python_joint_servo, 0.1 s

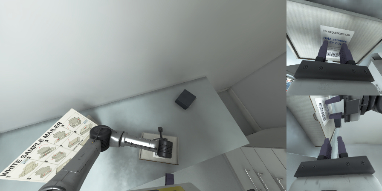R joints -30 30 -80 105 -101 -98 20, 28 -134 127, 95 -23 -20, 20 -5 98, 21. L joints 37 0 -103 103 36 -93 94, 178 -110 97, 0 0 -100, -23 -97 0, 36. Torso joints 506. Base. Head -6 66. Camera 219 -6 852, 40 -4 -91, -11 -99 0
right.servo_j([-0.530, 0.525, -1.396, 1.829, -1.765, -1.718, 0.355])
right.gripper.move(0.021)
left.servo_j([0.649, 0.007, -1.795, 1.800, 0.629, -1.615, 1.648])
left.gripper.move(0.036)
torso.move(0.506)
base.move(0.000, 0.000, 0.000)
head.move(-0.106, 1.153)

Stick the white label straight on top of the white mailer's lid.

right.servo_j([-0.590, 0.663, -1.356, 1.923, -1.733, -1.697, 0.411])
right.gripper.move(0.040)
left.servo_j([0.637, 0.007, -1.808, 1.784, 0.616, -1.598, 1.648])
head.move(-0.104, 1.152)
